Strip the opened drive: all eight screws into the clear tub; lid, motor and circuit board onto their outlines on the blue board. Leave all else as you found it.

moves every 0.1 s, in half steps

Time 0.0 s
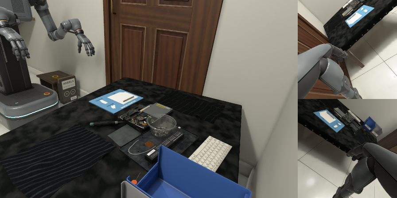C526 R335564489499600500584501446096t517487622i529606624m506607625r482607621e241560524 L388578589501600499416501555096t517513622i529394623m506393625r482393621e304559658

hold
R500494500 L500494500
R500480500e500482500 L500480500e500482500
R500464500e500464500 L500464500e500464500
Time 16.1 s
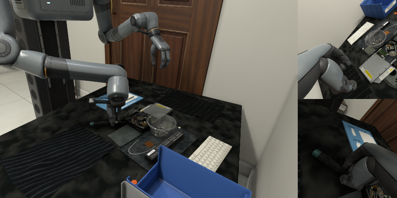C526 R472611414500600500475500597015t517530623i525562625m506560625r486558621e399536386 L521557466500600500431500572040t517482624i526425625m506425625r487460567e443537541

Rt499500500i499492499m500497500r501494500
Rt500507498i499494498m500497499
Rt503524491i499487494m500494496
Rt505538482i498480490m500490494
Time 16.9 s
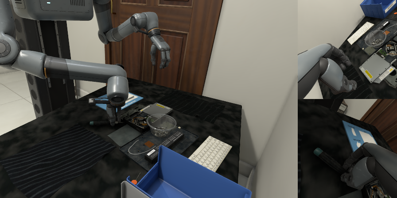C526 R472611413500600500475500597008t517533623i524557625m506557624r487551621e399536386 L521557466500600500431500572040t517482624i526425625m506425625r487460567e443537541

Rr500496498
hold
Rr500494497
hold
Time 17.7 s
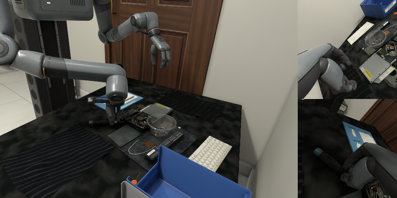C526 R471610413500600500475500597008t517533623i524557625m506557624r487551621e398536385 L521557466500600500431500572040t517482624i526425625m506425625r487460567e443537541

R493456499503504503500
R500448500511512508500
R509450503520522514500
R517462503530534524500
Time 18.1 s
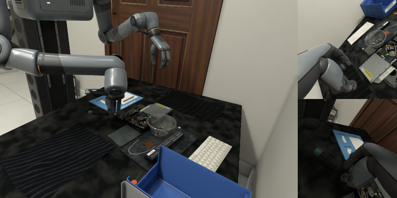C526 R471599414493599511488488599008t517533623i524557625m506557624r487550620e396536383 L521557466500600500431500572040t517482624i526425625m506425625r487460567e443537541

R523476505538542529500
R524482507541546529500
R523484505541548529500
R520486505541548529500
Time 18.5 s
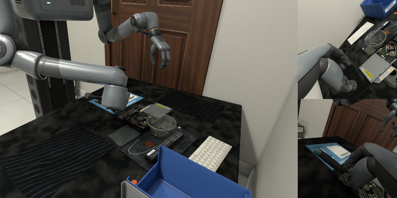C526 R476595416482587545527461588008t517533623i524557625m506557624r487550620e400536387 L521557466500600500431500572040t517482624i526425625m506425625r487460567e443537541

R518486507541548529500e499504510 L499500499
R518486507540546531500r500496498e492504503 L494498492
R518486507540546531500e485510510 L486496480500502500500
R517488506541548529500e473512510 L471492463500506500500
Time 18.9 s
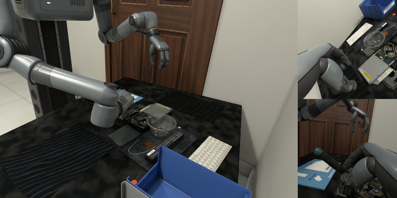C526 R480591419485564575565449557008t517533623i524557625m506557624r487550620e398537389 L518557463500600500431500573040t517482624i526425625m506425625r487460567e443537540

R516486507541548529500e463514509 L460488449500508500500
R514488508541548529500e456518519 L454488441500508500500
R514488511541548529500 L453488437500508500500
R514486511541548529500e445520533 L451486435500510500500
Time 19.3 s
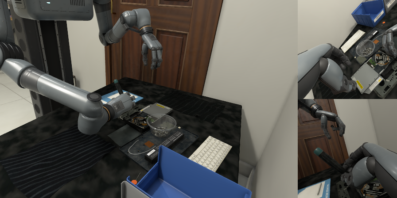C526 R484587421505537593589455513008t517533623i524557625m506557624r487550620e389541393 L509554450500600500436500577040t517482624i526425625m506425625r487460567e445539536

R514486511541546529500e439516530 L451488435500510500500
R513488513541546529500e437514539 L450486434500508500500
R511486514541548529500 L451486435500508500500
R513484515541548529500 L454488438499508501500
